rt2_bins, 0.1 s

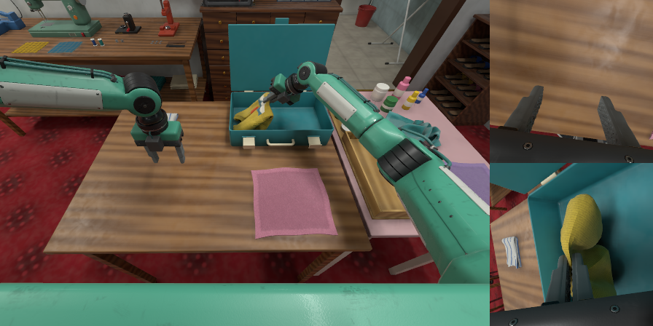R 830 -86 141, 36 59 -72, 1 -77 -64, 4. L 515 220 169, -1 1 -100, 0 -100 -1, 66. Base. Head 0 52. Camera 132 1 635, 62 0 -79, 0 -100 0

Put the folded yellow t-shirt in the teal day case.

0 128 122 123 128 128 128 252 128 128 128 128 128 128 102 128 128 128 128 128
